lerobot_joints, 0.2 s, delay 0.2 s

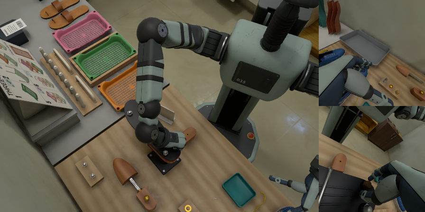R joints 137 28 26 94 12 -67 -125, 452 -168 188, 1 -1 -100, -54 84 -1, 18, tips 13 18 104, 13 59 106, 5 38 55, -9 34 51. L joints 145 50 65 111 57 -8 36, 530 156 355, 24 -75 -61, -78 -52 33, 81, tips 13 10 103, 18 -89 104, 3 -89 105, -11 -90 102. Torso joints 675. Base. Camera 775 -75 1093, -43 -21 -88, -43 90 0
{"right_j1.pos": 137.4, "right_j2.pos": 27.8, "right_j3.pos": 25.8, "right_j4.pos": 94.2, "right_j5.pos": 11.8, "right_j6.pos": -67.2, "right_j7.pos": -124.5, "right_grip.pos": 22, "right_thumb_x.pos": 12.6, "right_thumb_y.pos": 18.3, "right_thumb_z.pos": 104.2, "right_index_x.pos": 12.9, "right_index_y.pos": 59.2, "right_index_z.pos": 105.6, "right_middle_x.pos": 5.0, "right_middle_y.pos": 37.6, "right_middle_z.pos": 55.1, "right_ring_x.pos": -8.6, "right_ring_y.pos": 34.2, "right_ring_z.pos": 50.9, "left_j1.pos": 144.7, "left_j2.pos": 50.4, "left_j3.pos": 64.6, "left_j4.pos": 111.3, "left_j5.pos": 57.1, "left_j6.pos": -8.4, "left_j7.pos": 35.9, "left_grip.pos": 100, "left_thumb_x.pos": 12.6, "left_thumb_y.pos": 10.3, "left_thumb_z.pos": 103.3, "left_index_x.pos": 17.8, "left_index_y.pos": -89.0, "left_index_z.pos": 104.3, "left_middle_x.pos": 3.4, "left_middle_y.pos": -89.5, "left_middle_z.pos": 105.3, "left_ring_x.pos": -10.6, "left_ring_y.pos": -90.1, "left_ring_z.pos": 102.1, "t1.pos": 675.2, "forward.pos": 0.0, "left.pos": 0.0, "turn_left.pos": 0.0}

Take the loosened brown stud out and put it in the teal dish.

{"right_j1.pos": 146.1, "right_j2.pos": 45.7, "right_j3.pos": 30.4, "right_j4.pos": 115.5, "right_j5.pos": 21.3, "right_j6.pos": -28.0, "right_j7.pos": -84.0, "right_grip.pos": 21, "right_thumb_x.pos": 12.7, "right_thumb_y.pos": 18.9, "right_thumb_z.pos": 104.4, "right_index_x.pos": 12.9, "right_index_y.pos": 59.5, "right_index_z.pos": 105.6, "right_middle_x.pos": 5.0, "right_middle_y.pos": 37.8, "right_middle_z.pos": 59.8, "right_ring_x.pos": -8.6, "right_ring_y.pos": 33.8, "right_ring_z.pos": 54.9, "left_j1.pos": 144.7, "left_j2.pos": 50.3, "left_j3.pos": 64.5, "left_j4.pos": 111.2, "left_j5.pos": 57.1, "left_j6.pos": -8.4, "left_j7.pos": 35.9, "left_grip.pos": 100, "left_thumb_x.pos": 12.6, "left_thumb_y.pos": 10.3, "left_thumb_z.pos": 103.3, "left_index_x.pos": 17.8, "left_index_y.pos": -89.0, "left_index_z.pos": 104.3, "left_middle_x.pos": 3.4, "left_middle_y.pos": -89.5, "left_middle_z.pos": 105.3, "left_ring_x.pos": -10.6, "left_ring_y.pos": -90.1, "left_ring_z.pos": 102.1, "t1.pos": 674.8, "forward.pos": 0.1, "left.pos": 0.1, "turn_left.pos": 0.0}
